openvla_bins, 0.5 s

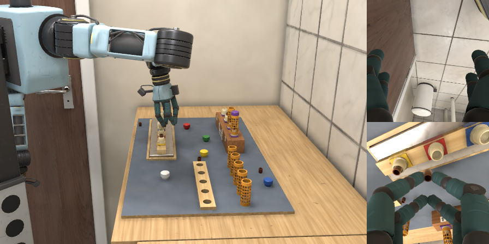R -49 -2 1353, 17 94 28, 30 -32 90, 7, tips 19 -11 131, 19 12 131, -19 6 129, -19 -7 129. L -713 334 1665, -29 86 43, 7 46 -88, 112, tips 19 66 131, 19 -66 131, -19 -66 131, -19 66 131. Base. Camera 1463, 0 -94 -34

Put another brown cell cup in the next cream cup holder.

123 126 134 128 128 128 0 128 128 128 128 128 128 128 128 128 128 128 128 128 128 128 128 128 128 255 128 128 128 128 128 128 128 128 128 128 128 128 128 128 128
